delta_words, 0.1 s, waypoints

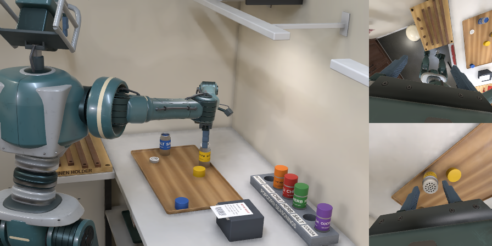R 113 825 2026, 0 100 -1, -11 -1 -99, 58. L -461 416 1991, 0 100 0, 97 0 -23, 110. Base. Camera 933, 1 35 94, 100 -4 0

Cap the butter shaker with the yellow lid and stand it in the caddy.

R up 15 away 1 cw 1 L left 1 down 1 near 1 B500500500
